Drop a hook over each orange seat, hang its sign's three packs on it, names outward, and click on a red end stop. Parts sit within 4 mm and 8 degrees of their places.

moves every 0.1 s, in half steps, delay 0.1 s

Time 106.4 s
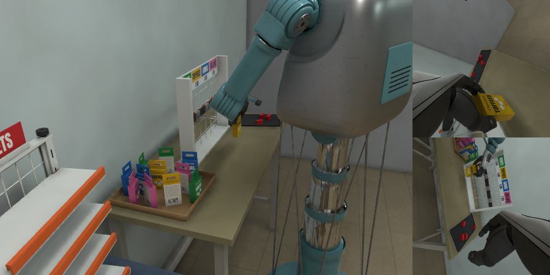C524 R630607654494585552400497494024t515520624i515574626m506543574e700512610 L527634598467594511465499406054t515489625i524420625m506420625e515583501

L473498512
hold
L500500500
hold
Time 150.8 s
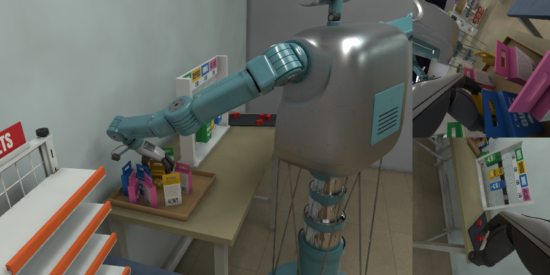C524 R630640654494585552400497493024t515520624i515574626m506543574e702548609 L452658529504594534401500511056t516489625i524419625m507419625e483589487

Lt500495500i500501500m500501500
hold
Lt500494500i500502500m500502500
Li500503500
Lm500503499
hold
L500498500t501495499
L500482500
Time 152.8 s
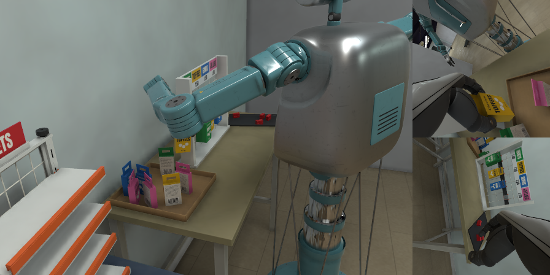C524 R630640654494585552400497493024t515520624i515574626m506543574e702548609 L478627545482594530407493464054t516489624i524420625m507419625e484578458

L595506560502470500500
L593508562502470498500
L591510566502470498500
L586510570502470498500
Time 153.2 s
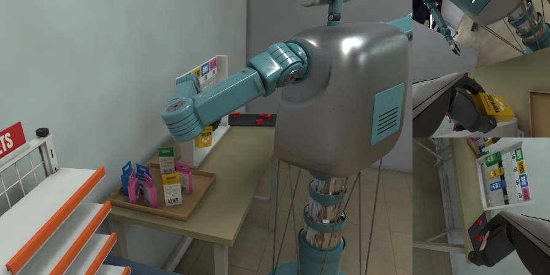C524 R630640654494585552400497493024t515520624i515574626m506543574e702548609 L498628557475593525417493444054t516489624i524420625m507419625e484585463

L582510573502470498500
L577512579502470498500
L571512584502468498500
L560512592502466498500
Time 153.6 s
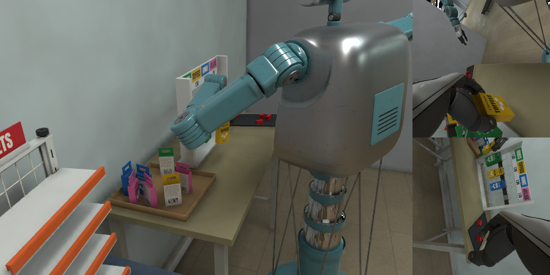C524 R630640654494585552400497494024t515520624i515574626m506543574e702548609 L515630572471593520431494428054t516489624i524420625m507419625e488598481

L548512597502466498500
L524512596504466496500
L502510591506466497500
L480508567504472498500
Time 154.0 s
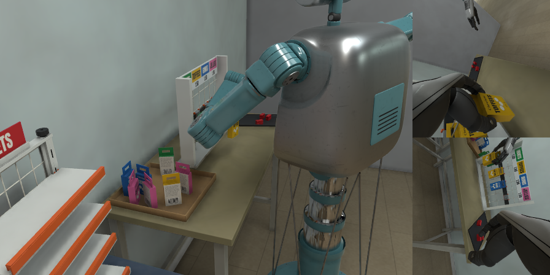C524 R630640654494585552400497494024t515520624i515574626m506543574e702548609 L526633592468594514451496413054t516489624i524420625m507419625e499607503

L468504541504480498500
L474502520
L489500507502496500500
hold
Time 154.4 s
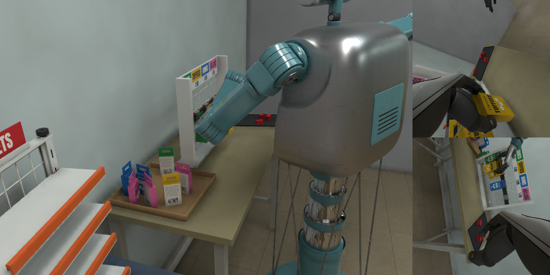C524 R630640654494585552400497493024t515520624i515574626m506543574e702548609 L521634602468594512465500406054t516489624i524420625m507419625e503608511

hold
L486500503500500498500
L473498508501500494500
L471498512
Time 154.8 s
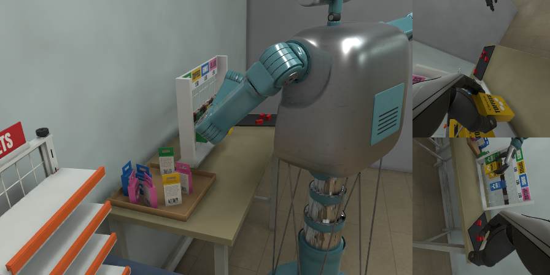C524 R630640654494585552400497493024t515520624i515574626m506543574e702548609 L520634603468594512466500406054t516489624i524420625m507419625e503608511

L473498510
L473498510
L469500511
L465500513
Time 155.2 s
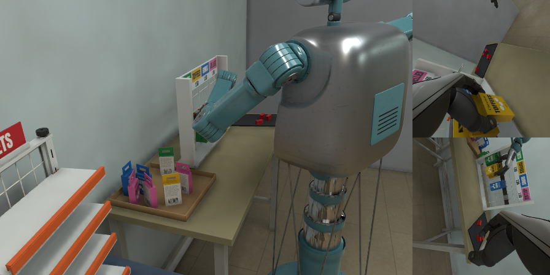C524 R630640654494585552400497493024t515520624i515574626m506543574e702548609 L514633605470595512466501406054t516489624i524420625m507419625e501606511

L463500513
L471502512
L479504506
L490502503
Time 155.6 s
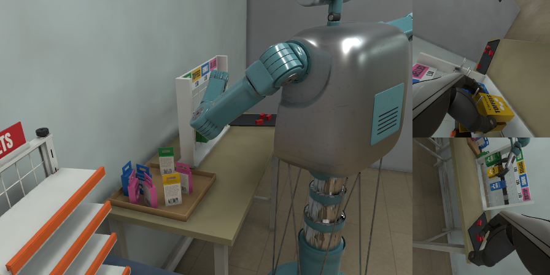C524 R630640654494585552400497493024t515520624i515574626m506543574e702548609 L507634608470595512466501406054t516489624i524420625m507419625e499604512

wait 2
Lt500496500i500502500m500501500
Lt500499500i500501500
Lt500501500i500499500m500499500
Lt500501500m500499500
Lt500502500i500498500m500498500
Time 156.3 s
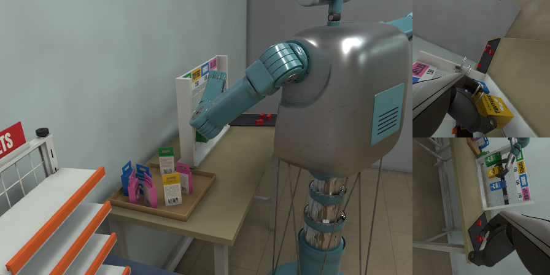C524 R630640654494585552400497493024t515520624i515574626m506543574e702548609 L506634608470595512466501406056t516490624i524419625m507418625e499604512

Lt500503500i500497500m500497500
Lt500506500i500494500m500494500
Li500494500m500494500
Li500495500
hold
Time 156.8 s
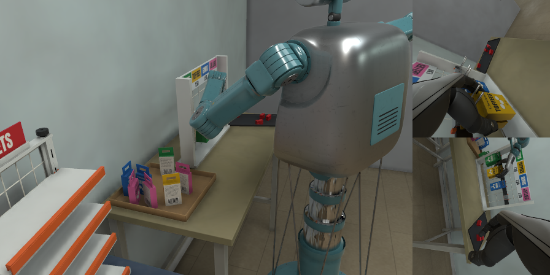C524 R630640654494585552400497493024t515520624i515574626m506543574e702548609 L506634608470595512466501406066t516495624i524413625m507413625e499604512

hold
hold
hold
hold
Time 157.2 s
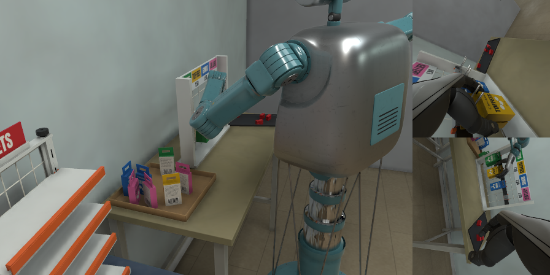C524 R630640654494585552400497493024t515520624i515574626m506543574e702548609 L506634608470595512466501406070t516496624i524411625m507411625e499604512

L521496494
L544494484
L566492476
L575490468500502500500i500499500m500498500
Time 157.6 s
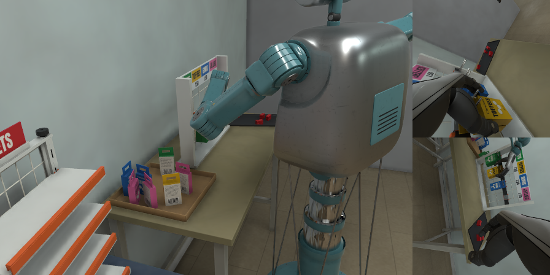C524 R630640654494585552400497493024t515520624i515574626m506543574e702548609 L510633607470595512466501406070t516496624i524411625m507411625e500605511

L569488450498508496500
L550492430497514494500
L516496409497516492500t499501500
L485500398495514492500
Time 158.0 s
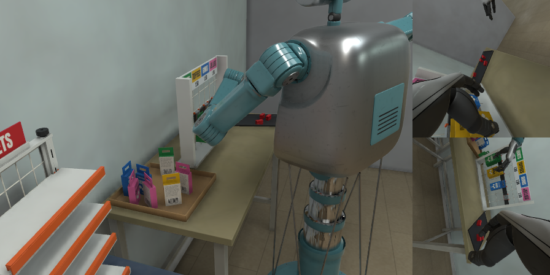C524 R630640654494585552400497493024t515520624i515574626m506543574e702548609 L524631596472595513461501408071t516496624i524410626m507410625e501608506

L465504395493510493500
L453506398491508493500
L444508401490504495500
L438508404492502495500
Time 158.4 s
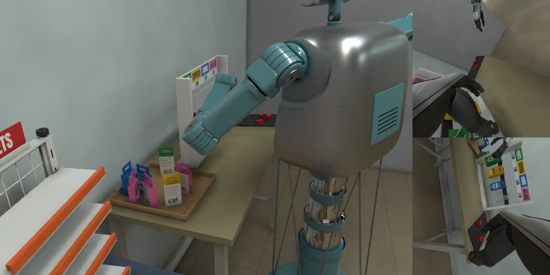C524 R630640654494585552400496493024t515520624i515574626m506543574e702548609 L519632575478597511453499412072t515497624i524410626m507410625e493605485

L434508408492500497500
L429506414492500497500
L425506419494498497500
L418504425494498499500
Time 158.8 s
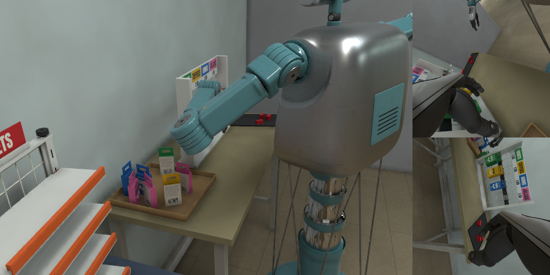C524 R630640654494585552400496493024t515520624i515574626m506543574e702548609 L505633555481598506452496412072t515497624i524410626m507410625e488592462

L412504430494496499500
L407502436496496502500
L405502441498496502500
L402500449500494502500
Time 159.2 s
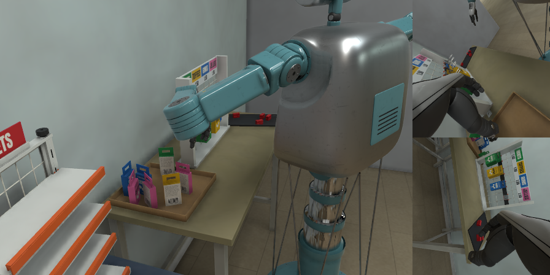C524 R630640654494585552400496493024t515520624i515574626m506543574e702548609 L487634540481598502454493411072t515497624i524410626m507410625e487575448

L397498457500494504500
L395498461502494504500
L394498467504494504500
L392498473503494506500
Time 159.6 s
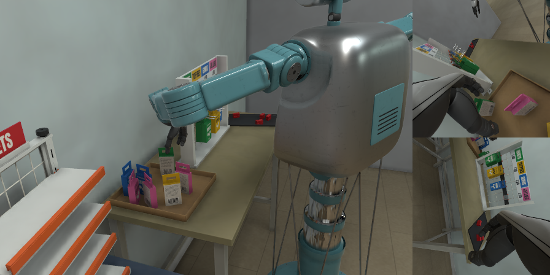C524 R630640654494585552400497493024t515520624i515574626m506543574e702548609 L465634530479598502458493409072t515497624i524410626m507410625e487566444

L391500478505492508500
L391502482507492509500
L393508487509492509500
L400516491509492509500
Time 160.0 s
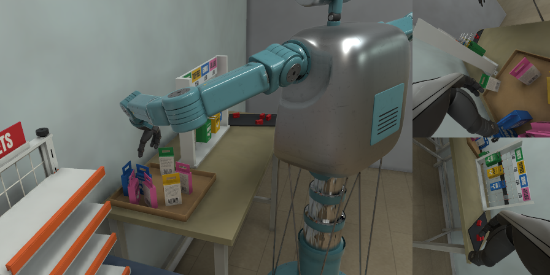C524 R630640654494585552400497493024t515520624i515574626m506543574e702548609 L442634525474597505463495407072t515497624i524410626m507410625e487572448

L426526496509490509500
L454532498507490509500
L478522498503494506500
hold
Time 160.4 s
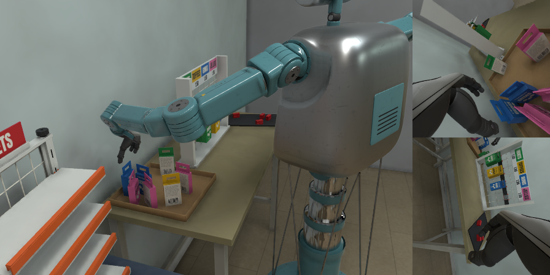C524 R630640654494585552400497493024t515520624i515574626m506543574e702548609 L426638524469595510469500405072t515497624i524410626m507410625e486581455

L500500500500500502500
hold
L500504500
L500522500
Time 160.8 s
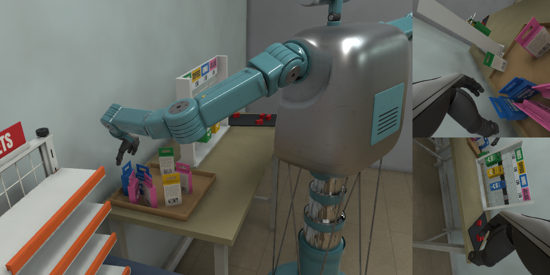C524 R630640654494585552400497493024t515520624i515574626m506543574e702548609 L425639524467594510470500405072t515497624i524410626m507410625e486581455

L502546502
L502566502500498500500
L500572500t500496500i500502500m500503500
L502562500t500495500i500504500m500505500
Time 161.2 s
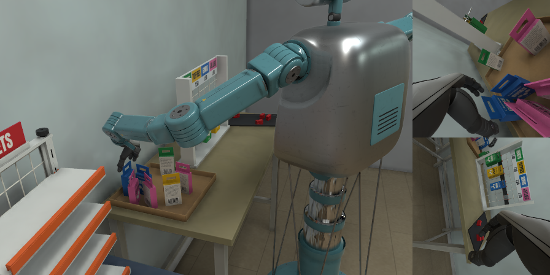C524 R630640654494585552400497493024t515520624i515574626m506543574e702548609 L425648524467594510471500404072t515497624i524410626m507410625e487586458

L500546500i500504500
L500524500t500495500i500502500m500502500
L500508500t500499500i500502500m500501500
Li500501500
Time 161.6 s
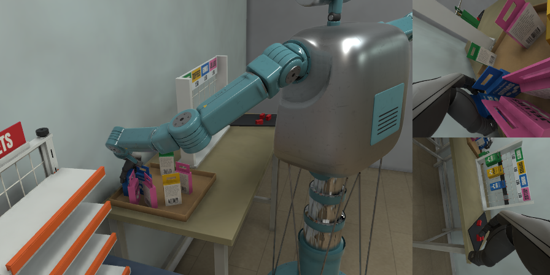C524 R630640654494585552400497493024t515520624i515574626m506543574e702548609 L425658524467594510471500404063t515492624i524414625m507414625e488591462

Lt500497500i500502500m500503500
Lt500494500i500505500m500505500
hold
Lt500495500i500505500m500505500
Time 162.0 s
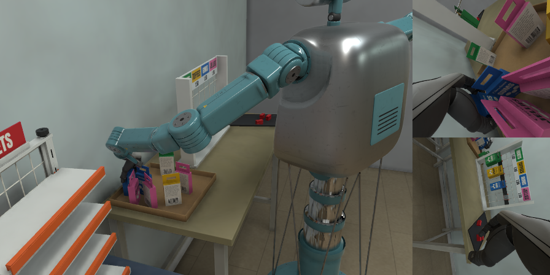C524 R630640654494585552400497493024t515520624i515574626m506543574e702548609 L425658524467594510471500404056t515488624i524417626m507417625e488591462

Lt500498500i500501500m500501500
Lt500494500i500502500m500502500
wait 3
L500480500
L500456500500500502500
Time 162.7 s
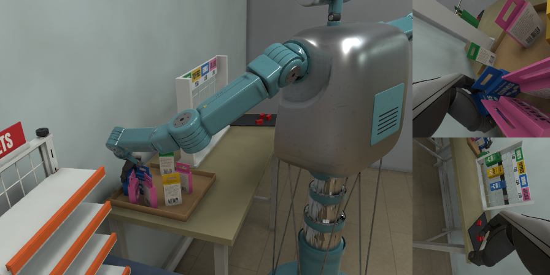C524 R630640654494585552400497493024t515520624i515574626m506543574e702548609 L425658524467594510471500404054t515487624i524418626m507418625e488591462

L503428506499504512500
L510412519496506522500e494442453
L523406540494510528500
L535414555493514530500
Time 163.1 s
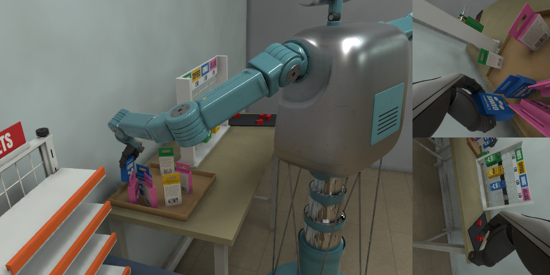C524 R630640654494585552400497493024t515520624i515574626m506543574e702548609 L426642527457590509469495405054t515487624i524418626m507418625e487583454

L555430565494516524500
L573444563492518517500
L592460550489518507500
L603474535490516497500
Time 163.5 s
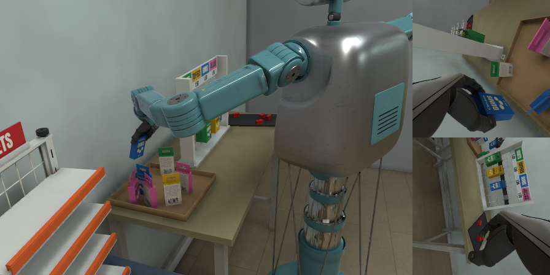C524 R630640654494585552400497493024t515520624i515574626m506543574e702548609 L438627540444583510459483410054t515487624i524418626m507418625e486576452

L609486522489514489500
L611494514489512485500
L612500510492508481500
L612502508492504479500
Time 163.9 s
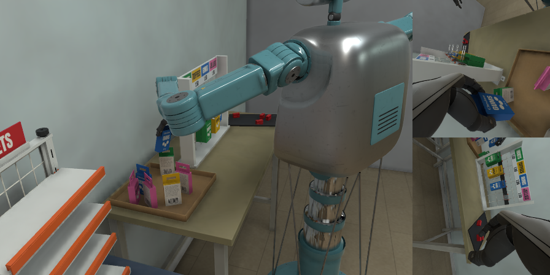C524 R630640654494585552400497493024t515520624i515574626m506543574e702548609 L462625544452587508450480416054t515487624i524418626m507418625e485575452

L611506512492502479500
L611508518494500481500
L608512527497496484500
L603514539499494484500
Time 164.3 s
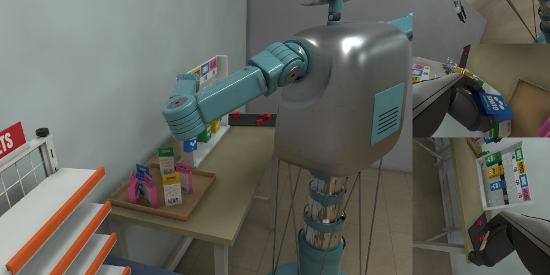C524 R630640654494585552400497493024t515520624i515574626m506543574e702548609 L486626546464593504447483417054t515487624i524418626m507418625e485579454

L598516555501492486500
L589516566505492490500
L579514579508490495500
L567514588510486497500
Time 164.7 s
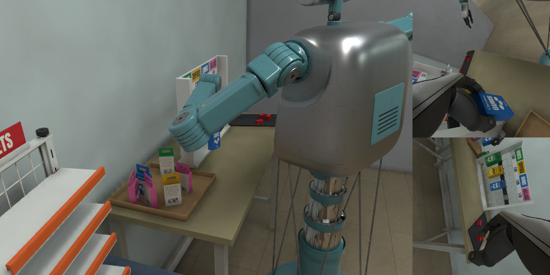C524 R630640654494585552400497493024t515520624i515574626m506543574e702548609 L506630558472596504450489414054t515487624i524418626m507418625e487593467

L552516597514484501500
L538514596516484503500
L521510576514484505500
L506506551512486505500t501495500i499503500m499503500
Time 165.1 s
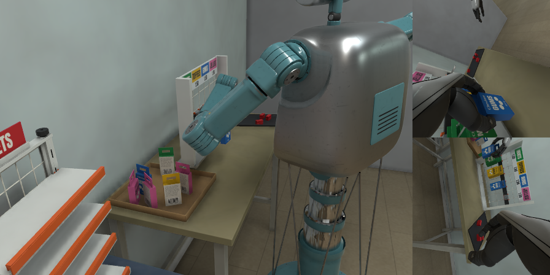C524 R630640654494585552400497494024t515520624i515574626m506543574e702548609 L516633579470595509461497408054t515487624i524418626m507418625e495606487

L498502524508492503500
hold
L498500500
hold
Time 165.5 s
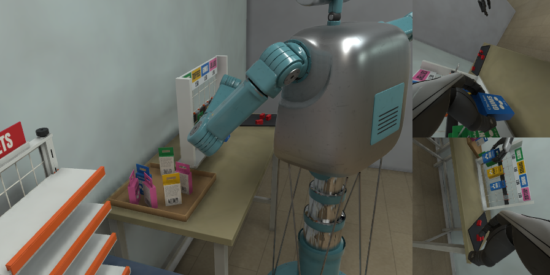C524 R630640654494585552400497493024t515520624i515574626m506543574e702548609 L516633583468594512466500406054t516487625i523418626m506418626e498609492

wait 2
B501497500
B505487500
B510473499
L503500506500500502500 B514460499
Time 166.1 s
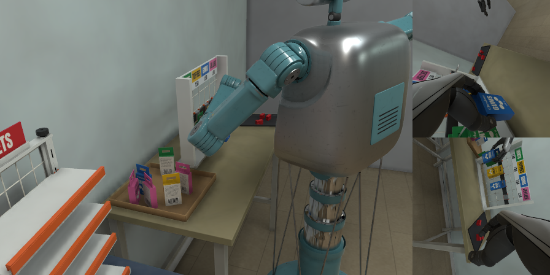C524 R631639655494585552400497493024t515520624i515574626m506543574e703548611 L517633584468594512466501406054t516488625i523418626m506418626e499609493

B517450499
B519445499
Lt499494499m501502499 B520445498
B519449498
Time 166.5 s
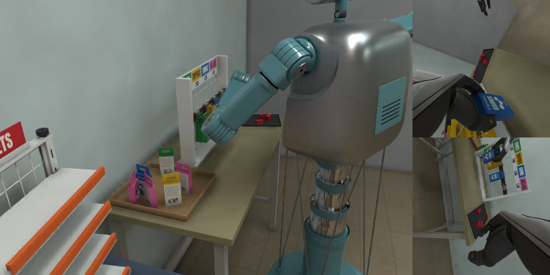C524 R643640674494585552400497494024t515520624i515574626m506543574e714548629 L529633604467594512465500406054t516488625i523418626m506419626e510609512

B516457499
B511468500
B506481500
hold
